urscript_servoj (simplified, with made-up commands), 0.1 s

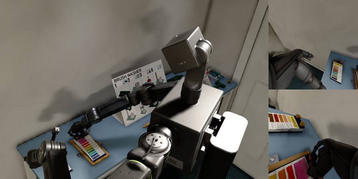R joints 55 15 -87 55 34 -36 49, 617 -54 43, 0 0 -100, 96 26 0, 14, tips 12 21 91, 18 58 92, 5 37 59, -8 35 52, -18 34 47. L joints 91 90 -99 129 -118 49 -85, 461 304 331, 17 -56 -81, -84 -51 18, 81, tips 12 11 103, 20 -89 104, 5 -90 106, -8 -34 55, -18 -33 50. Torso joints 863. Base. Camera -125 761 1157, 37 -72 -58, -86 -51 8
right: servoj([0.9566, 0.2551, -1.5160, 0.9581, 0.5950, -0.6354, 0.8603])
right: rq_move(210)
right: set_thumb([0.012, 0.021, 0.091])
right: set_index([0.018, 0.058, 0.092])
right: set_middle([0.005, 0.037, 0.059])
right: set_ring([-0.008, 0.035, 0.052])
right: set_little([-0.018, 0.034, 0.047])
left: servoj([1.5869, 1.5773, -1.7207, 2.2495, -2.0584, 0.8487, -1.4897])
left: rq_move(0)
left: set_thumb([0.012, 0.011, 0.103])
left: set_index([0.020, -0.089, 0.104])
left: set_middle([0.005, -0.090, 0.106])
left: set_ring([-0.008, -0.034, 0.055])
left: set_little([-0.018, -0.033, 0.050])
set_torso([0.863])
set_base([0.000, 0.000, 0.0000])

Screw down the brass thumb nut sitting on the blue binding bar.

right: rq_move(223)
right: set_thumb([0.002, 0.024, 0.091])
right: set_index([0.026, 0.053, 0.092])
right: set_middle([0.005, 0.037, 0.058])
right: set_ring([-0.008, 0.035, 0.051])
right: set_little([-0.018, 0.034, 0.046])
left: set_thumb([0.012, 0.010, 0.103])
left: set_index([0.020, -0.089, 0.105])
set_base([0.000, 0.000, -0.0001])
